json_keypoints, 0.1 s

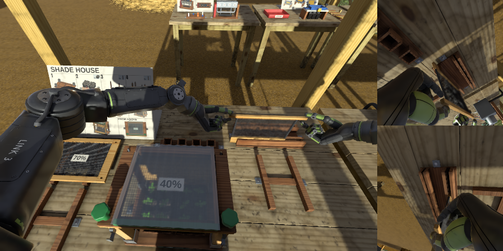R 554 -405 159, 71 70 -2, -3 0 -100, 10, tips 15 30 124, 15 65 125, 6 44 75, -10 40 66, -21 39 60. L 559 -126 161, 8 -100 0, 1 0 100, 8, tips 15 -31 125, 15 -64 126, 6 -43 74, -10 -40 66, -22 -39 60. Base. Head 2 48. Camera 103 1 608, 67 3 -74, 4 -100 0
{"right": {"points": [468.9, -489.5, 161.4, 554.7, -405.2, 174.0, 553.9, -405.2, 144.2], "thumb": [15.5, 29.5, 124.4], "index": [15.2, 65.2, 125.2], "middle": [6.4, 43.6, 74.6], "ring": [-9.8, 40.1, 66.2], "little": [-21.2, 39.3, 59.6]}, "left": {"points": [549.3, -6.0, 161.0, 559.2, -125.6, 175.2, 559.1, -125.6, 147.3], "thumb": [15.3, -31.0, 124.9], "index": [15.3, -64.4, 125.6], "middle": [6.4, -43.4, 74.1], "ring": [-10.2, -40.5, 66.2], "little": [-21.8, -39.2, 59.9]}, "base": [0.0, 0.0, 0.000], "head": [0.041, 0.833]}

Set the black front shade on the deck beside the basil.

{"right": {"points": [468.6, -489.6, 161.3, 554.3, -405.2, 171.2, 553.6, -405.2, 146.8], "thumb": [14.4, 33.6, 124.4], "index": [15.2, 61.2, 125.2], "middle": [5.6, 43.6, 74.4], "ring": [-9.9, 39.9, 66.4], "little": [-21.3, 39.4, 59.3]}, "left": {"points": [549.3, -5.2, 160.7, 559.2, -124.8, 170.9, 559.1, -124.8, 150.9], "thumb": [15.4, -37.0, 124.9], "index": [16.3, -58.4, 125.7], "middle": [6.0, -43.5, 73.3], "ring": [-10.2, -40.5, 66.3], "little": [-21.5, -39.3, 60.0]}, "base": [-0.1, 0.0, 0.000]}
